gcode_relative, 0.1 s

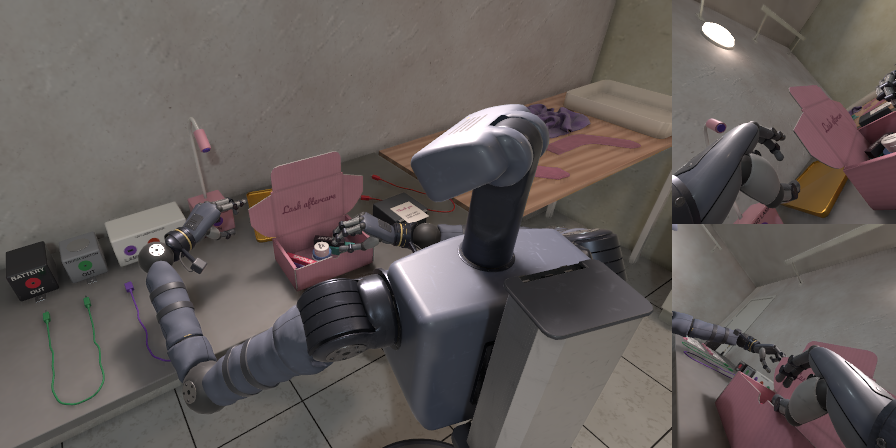R 468 104 898, 22 85 -47, 11 46 88, 17, tips 15 32 123, 24 64 125, 7 64 126, -10 40 66, -21 39 60. L 581 352 947, 53 -63 -58, -37 44 -82, 53, tips 15 -18 124, 23 -102 125, 6 -70 125, -10 -40 66, -21 -39 60. Base. Camera -374 340 1588, 78 -21 -58, -28 -96 -2

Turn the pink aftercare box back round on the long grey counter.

T1 G91 G1 X0.0 Y0.0 Z0.0 A0.0 B0.0 C0.0 S37.8
T2 G91 G1 X2.8 Y-9.8 Z0.4 A0.0 B0.0 C0.0 S51.7
T2 M100 (thumb) 0.0 3.5 0.0
T2 M100 (middle) 0.0 1.6 0.0
